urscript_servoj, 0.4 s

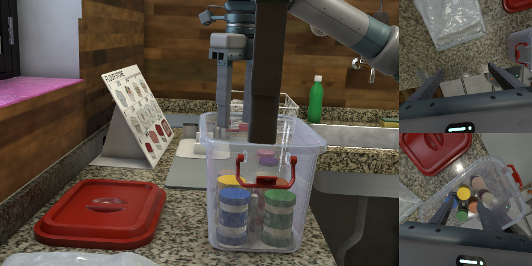R joints 118 -4 -101 83 -61 82 -61, 528 155 226, 0 0 -100, -60 -80 0, 66. L joints 148 72 -125 95 -72 109 -159, 480 556 310, 0 0 -100, 0 -100 0, 128. Torso joints 629. Base. Camera 485 1005 392, 13 -96 -23, -99 -14 4
servoj([2.0556, -0.0704, -1.7586, 1.4476, -1.0659, 1.4289, -1.0655]) # right
rq_move(123) # right
servoj([2.5788, 1.2484, -2.1776, 1.6571, -1.2516, 1.9060, -2.7715]) # left
rq_move(0) # left
set_torso([0.629])
set_base([0.000, 0.000, 0.0000])

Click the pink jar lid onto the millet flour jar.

servoj([2.1088, 0.1651, -1.7399, 1.6955, -1.0567, 1.4460, -1.0408]) # right
servoj([2.5788, 1.2480, -2.1774, 1.6556, -1.2513, 1.9062, -2.7724]) # left
set_base([0.000, 0.000, 0.0003])
